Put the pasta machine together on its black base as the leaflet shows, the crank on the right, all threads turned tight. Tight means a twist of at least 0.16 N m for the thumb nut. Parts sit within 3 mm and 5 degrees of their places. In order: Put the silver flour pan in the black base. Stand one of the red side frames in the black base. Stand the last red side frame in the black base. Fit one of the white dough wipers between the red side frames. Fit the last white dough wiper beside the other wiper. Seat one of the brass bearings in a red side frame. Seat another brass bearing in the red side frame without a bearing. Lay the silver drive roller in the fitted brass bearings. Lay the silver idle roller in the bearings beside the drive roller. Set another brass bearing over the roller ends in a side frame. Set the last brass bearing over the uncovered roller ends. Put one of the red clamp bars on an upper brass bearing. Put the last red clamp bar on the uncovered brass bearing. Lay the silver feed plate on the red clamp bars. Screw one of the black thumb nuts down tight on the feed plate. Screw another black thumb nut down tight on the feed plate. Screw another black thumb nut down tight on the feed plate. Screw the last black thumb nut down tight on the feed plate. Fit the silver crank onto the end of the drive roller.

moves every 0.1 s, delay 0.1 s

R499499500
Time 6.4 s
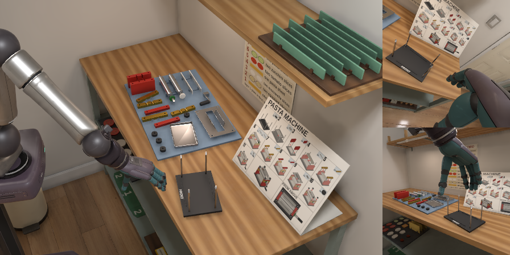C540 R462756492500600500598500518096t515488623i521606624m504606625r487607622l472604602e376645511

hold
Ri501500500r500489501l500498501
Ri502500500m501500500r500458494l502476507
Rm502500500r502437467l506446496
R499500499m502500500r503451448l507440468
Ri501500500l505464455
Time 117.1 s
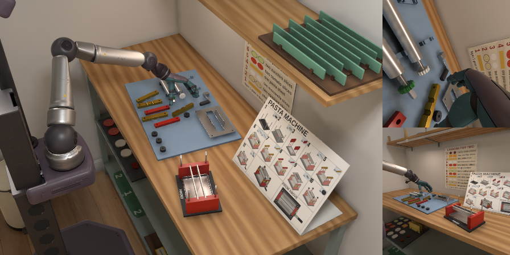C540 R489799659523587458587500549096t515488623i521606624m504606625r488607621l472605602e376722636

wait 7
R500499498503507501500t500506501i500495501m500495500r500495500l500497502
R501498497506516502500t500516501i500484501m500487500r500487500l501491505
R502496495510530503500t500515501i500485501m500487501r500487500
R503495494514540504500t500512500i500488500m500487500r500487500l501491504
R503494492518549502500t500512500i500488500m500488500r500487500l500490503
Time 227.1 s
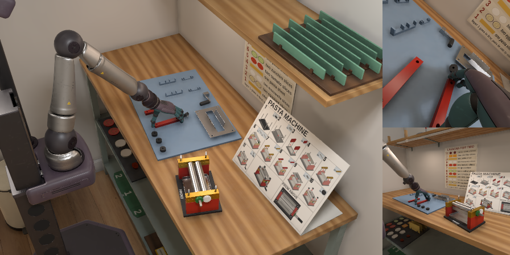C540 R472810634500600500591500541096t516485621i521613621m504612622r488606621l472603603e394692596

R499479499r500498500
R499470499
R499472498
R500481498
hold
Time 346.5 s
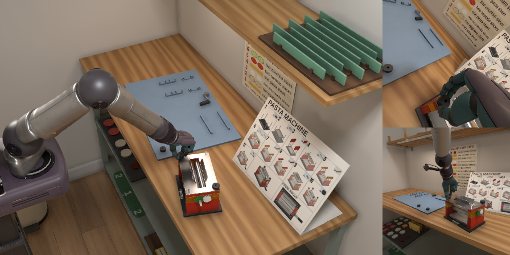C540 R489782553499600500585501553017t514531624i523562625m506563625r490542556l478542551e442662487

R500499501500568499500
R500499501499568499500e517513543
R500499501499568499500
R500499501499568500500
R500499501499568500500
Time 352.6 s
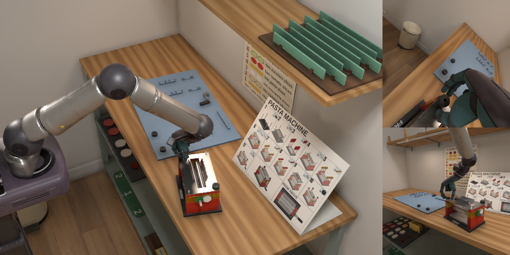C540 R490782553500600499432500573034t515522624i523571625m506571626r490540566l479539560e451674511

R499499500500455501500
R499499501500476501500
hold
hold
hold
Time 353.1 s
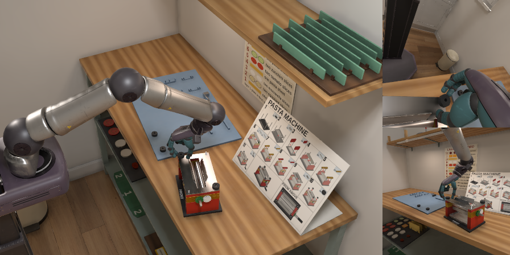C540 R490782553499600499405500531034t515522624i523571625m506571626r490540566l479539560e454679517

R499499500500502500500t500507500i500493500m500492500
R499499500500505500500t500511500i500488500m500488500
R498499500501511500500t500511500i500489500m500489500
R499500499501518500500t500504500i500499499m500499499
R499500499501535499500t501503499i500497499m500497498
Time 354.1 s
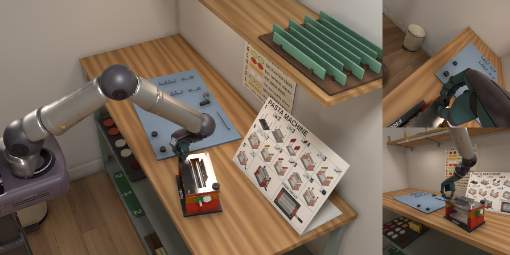C540 R489783553499600500459500591017t514530624i524563625m507562625r490540563l479540556e447666505

R498499500500570500500r500500497l500500498
R498499500500568500500t503518494i498491497r500500497l500500498
R498499500500558500500
R497500500499547500500i498492497m500493497r499501497l500501498
R496501500499537500500e505522439
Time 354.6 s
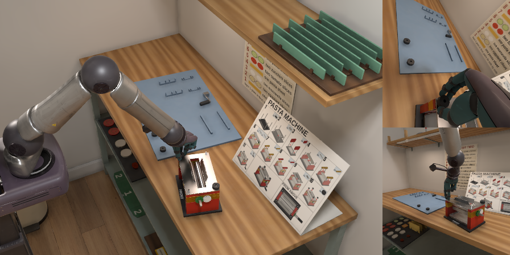C540 R489782553499600501549500587017t514529624i524561626m506561625r491540559l479540553e440658495

R497500500499534500500e510533437
R498499500499541500500t505518495r500501499l500501499
R498499501500552500500e516531479
R499499502500561499500
R499499503500566499500t503516495i498489497r500502499
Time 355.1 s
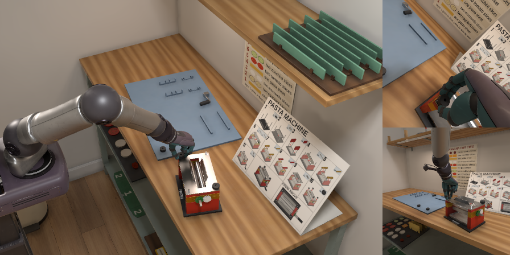C540 R489783553498600500590502543017t515531624i524563626m506562626r490542556l478542551e445670479

R499499503499568499500e522515547
R500499503499569499500
R500499502499570499500
R500499502499570500500e518525549
R500499502499570500500
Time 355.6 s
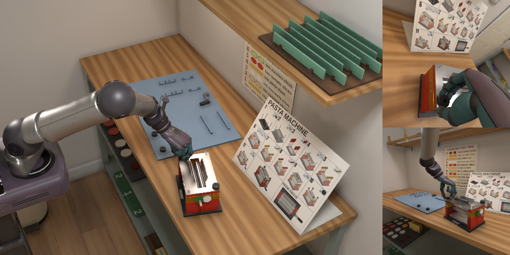C540 R489783553499600501586501450017t514529624i524562626m506561625r490543556l478542551e453676498

R500499502499570500500
R500499502499569500500
R500499501499569500500
R501499501499569500500t505518494i499491497e512535518
R501499501500570500500
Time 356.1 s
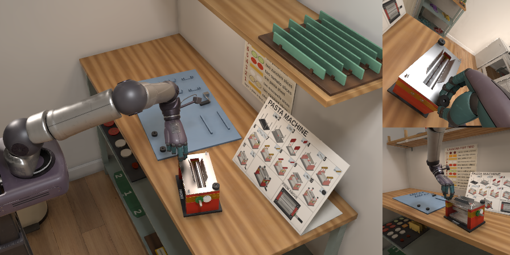C540 R489783553500600500505500400017t514529624i524562626m506561626r490543556l478542551e458688511

R501499500500570500500
R501499499500570500500
R501499499500570500500
R501499499500570500500
R501499498500570500500e503516463
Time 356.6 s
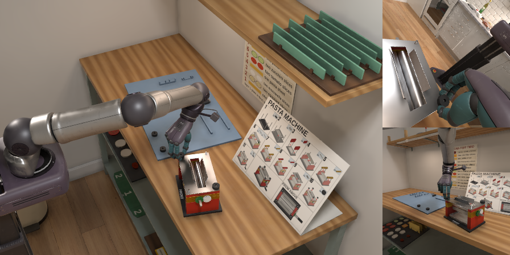C540 R489783554499600499419499441017t515530624i525562626m506561626r490543556l478542551e461698507

R501499498500569500500
R501499498500555500500
R500499498500533500500
hold
hold
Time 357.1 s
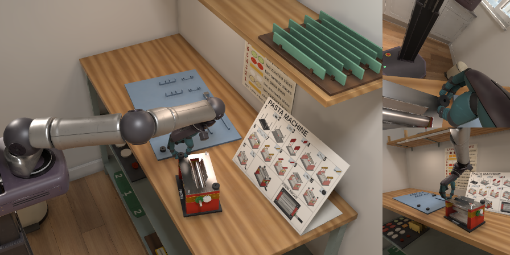C540 R489783553499600499401499513017t514530624i524562626m506561626r490543556l478542551e461700495

R500499499501501499500
hold
hold
Rt503512497i498494498m500495498
R500499498500497499500t501503500i500499500m500499500
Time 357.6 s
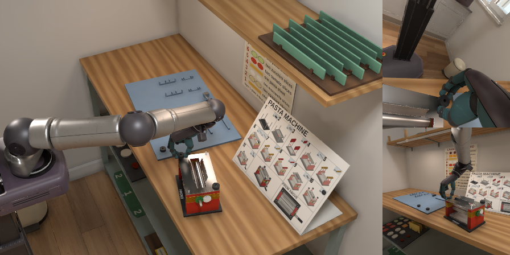C540 R489783553499600500401499515017t514529624i524562626m506561626r490543556l478542551e461700494

R501499498500491499500t500498500i500502500m500502500
R501499499500482499500t500497500i500504500m500504500
R501500499500464500500t501494499i500508499m500508499r500499501l500500501
R500501500500448500500t501494500i500508500m500509499r500498504l501498503
R500501501500436500500t501497500i500505500m500506500r500499503l500499503
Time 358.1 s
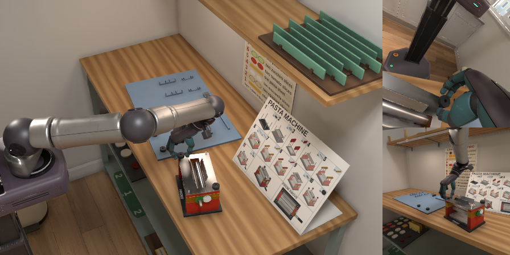C540 R490783553499600500402499481032t515523624i524570625m506570625r490542557l478541552e461701501

R500500502501432500500m500502500r500498506l500498505
R499499501500430500500r500499504l500499503
R499499501500430500500m500499500r500500504l500500503
R499499501500429500500r500500502l501500502
R499499501500430500500r500500502
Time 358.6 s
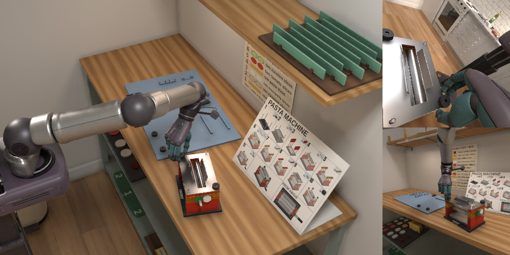C540 R490783553499600500452500412034t515522624i524572626m506572625r490541563l478540557e460696510

R499499500500430500500r500500502l500500501
R499499500500430500500r500500502l500500501e491472482
R498499499500430500500
R498499500501430500500
R498499499501431500500
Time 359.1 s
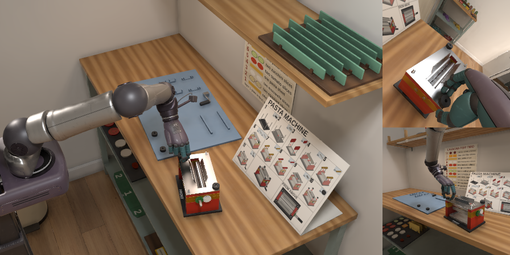C540 R490783554499600500549500413034t515522624i524571625m506571625r490541566l478539559e457684506

R498499499501431500500e484476455
R500499500501430500500
R502500501501429500500m501507502
R499500499501430500500m501503501e479487447
R497498498501432500500
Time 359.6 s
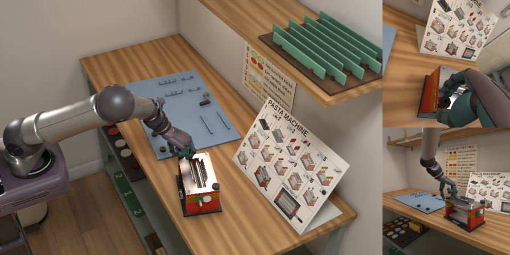C540 R489783554499600499600501504034t515522624i524572625m506572626r490541566l479539559e449673484

R498498497501439500500
R499499498501448500500m500499499
R500500498502455501500e487473518
R501500499502462500500
R503497500502468499500e488465567
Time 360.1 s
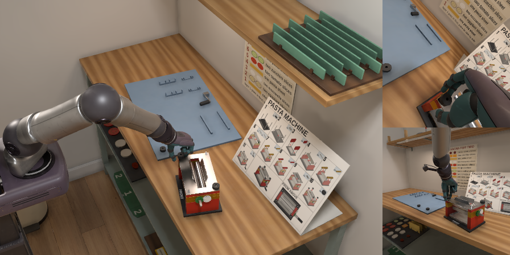C540 R488784553498600499570503571034t515522624i524572625m506570624r490541566l479539559e442664484

R503496501502472498500m500502501
R501496501501474499500
R499498499501475500500
R499499499500472501500
R499500499500459501500
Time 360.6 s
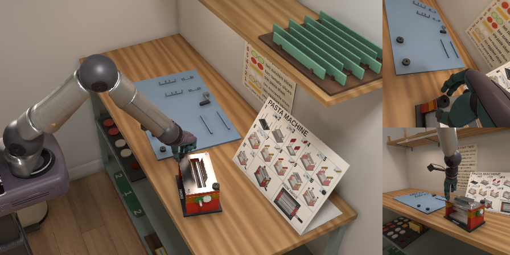C540 R489783553500600500537500593034t515522624i524572625m506572625r490541566l479539559e440658501

R500500499500445501500
R499500498500435500500
R499500497500432501500m500499500
R499500497500431501500
R499499498500431501500e523538527
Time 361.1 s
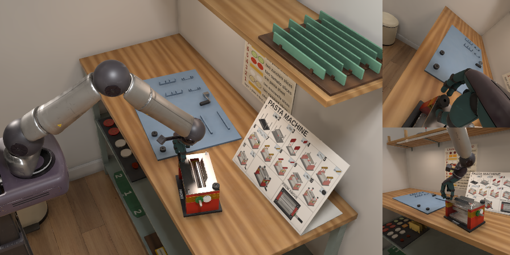C540 R489783553500600500454500589034t515522624i524572625m506571625r490541566l479539559e448669507

R500499500500430501500
R500499500500430500500
R500500501500430501500
R499499501500436501500
R499499502500455501500
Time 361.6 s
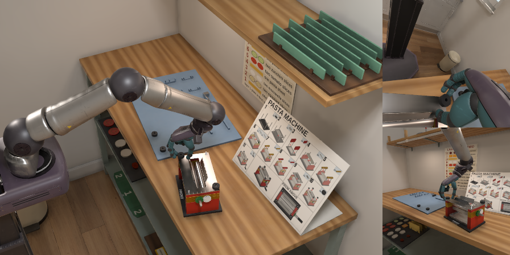C540 R490783553500600499400500510034t515522624i524572625m506571625r490541566l479539559e454681520

hold
hold
R498500499501498500500
hold
hold
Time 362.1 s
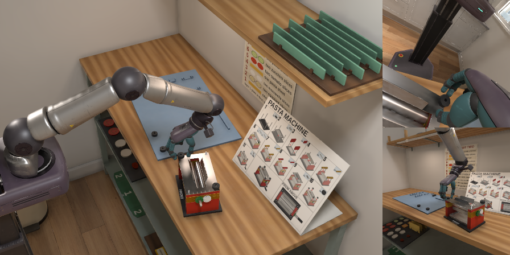C540 R490783553499600500401499489034t515522624i524572625m506571625r490541566l479539559e454683524

R499499500500500500500t500501500i500498500m500499500
R499499500500501500500t500511500i500488500m500488500
R499500500500504500500t500511500i500487500
R499500500500509500500t500510500i499493500m500495500
R500500499500517500500t500500499m500498499
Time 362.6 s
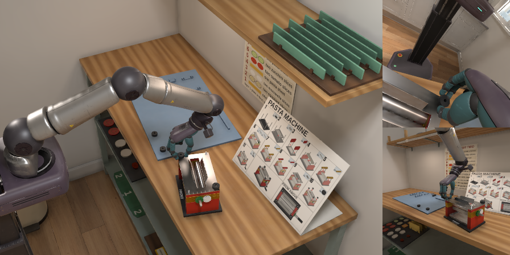C540 R489782553499600500400499493019t515530625i525563626m506564626r490541566l479539559e454683523

R500500499500534500500t501506498i499495498m500495498r500500499e500493485
R499500499500550500500t502513496i498491497m499492497r500500497l500500497
R499499499499562500500t502517495i498490497m499491496l501500497
R499499499499568500500r500500497
R499499499500569500500r500500497l501501498
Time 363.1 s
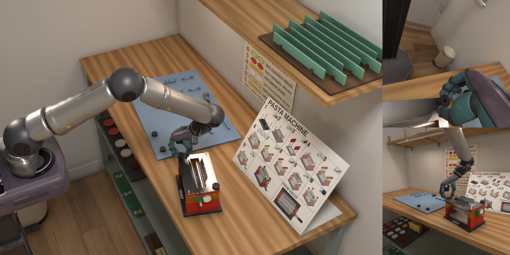C540 R489783553499600499417500556017t515530624i524562626m506562625r490541563l479539556e452676514

R499499499500569499500l500500498e480464472
R499499499500568499500r500500497l500500498
R499499500500568499500l500500498
R499499500500569499500r500500497l500501498
R499499500500566499500
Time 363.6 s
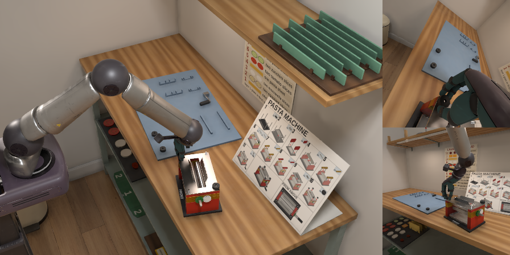C540 R489783553499600500501500600017t515530624i524561626m506562625r490540559l479540553e444662503

R499499500499555500500
R499499499499541500500m500494498r499501498l500501498
R499499500499531499500e497500476
R498500499499527499500
R497500499499526500500m500493497r500502499e509529438
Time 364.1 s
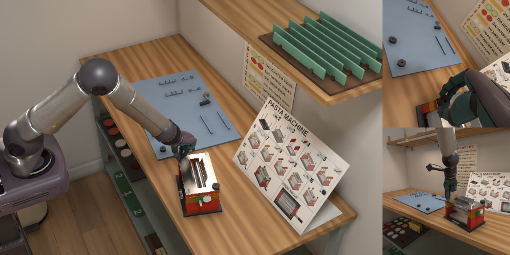C540 R489783553499600500556501583017t514530624i524561626m506562625r490541556l478542551e440658496

R498500499499532501500e513540436
R499499500500542500500
R500499500500553499500
R500499501500561498500
R500499501499565498500e522517535
